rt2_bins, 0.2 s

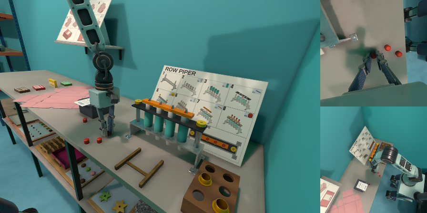R 413 -11 825, 0 0 -100, -100 1 0, 18. Base. Camera 89 -453 1165, 79 48 -39, 54 -83 8

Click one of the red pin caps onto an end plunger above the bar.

0 128 127 140 128 128 128 255 128 128 128
